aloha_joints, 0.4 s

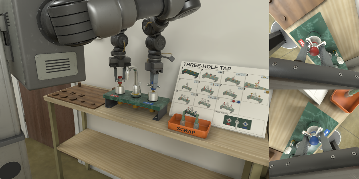R joints 104 11 -115 94 -67 12 18, 533 -103 154, 0 0 -100, -43 -90 0, 33. L joints 106 11 -114 110 -65 7 72, 464 88 154, 1 0 -100, 90 -43 1, 33. Torso joints 765. Base. Camera -148 -742 434, 62 72 -31, 76 -65 1
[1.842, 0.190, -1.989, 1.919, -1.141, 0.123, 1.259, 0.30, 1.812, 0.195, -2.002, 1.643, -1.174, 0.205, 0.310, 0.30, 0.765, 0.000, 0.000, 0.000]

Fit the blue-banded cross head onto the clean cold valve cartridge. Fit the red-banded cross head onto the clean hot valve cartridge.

[1.840, 0.190, -1.990, 1.920, -1.141, 0.123, 1.260, 0.52, 1.810, 0.195, -2.002, 1.644, -1.173, 0.204, 0.311, 0.50, 0.765, 0.000, 0.000, 0.000]
